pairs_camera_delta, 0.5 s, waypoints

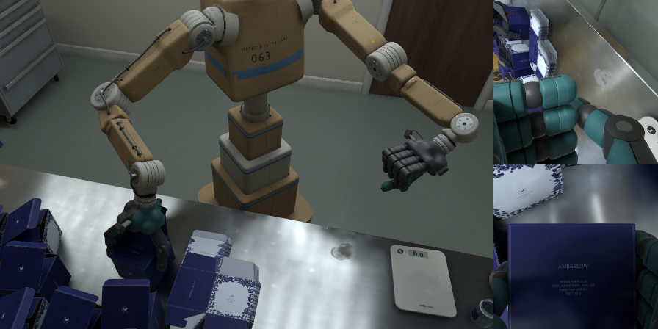R -320 262 1185, -20 89 42, -89 -34 29, 120, tips 0 -79 180, 43 67 183, 14 67 183, -14 67 183, -43 67 183. L 435 61 1213, -75 62 22, 57 43 70, 0, tips 0 0 181, 43 -9 145, 14 -9 145, -14 -9 145, -43 -9 145. Camera 1125, 0 -70 -72

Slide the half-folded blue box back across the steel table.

R: position x=-3 y=+3 z=+6 rotation rx=-0.2 ry=-0.1 rz=+0.0 grip=-15 thumb thumb_x=+0 thumb_y=+3 thumb_z=+1 index index_x=+0 index_y=-1 index_z=+0 middle middle_x=+0 middle_y=-1 middle_z=+0 ring ring_x=+0 ring_y=-1 ring_z=+0 little little_x=+0 little_y=-2 little_z=+0 | L: position x=-1 y=+0 z=+0 rotation rx=+0.1 ry=+0.0 rz=+0.0 thumb thumb_x=+0 thumb_y=+0 thumb_z=+0 index index_x=+0 index_y=-1 index_z=+0 middle middle_x=+0 middle_y=+0 middle_z=+0 ring ring_x=+0 ring_y=+0 ring_z=+0 little little_x=+0 little_y=+0 little_z=+0
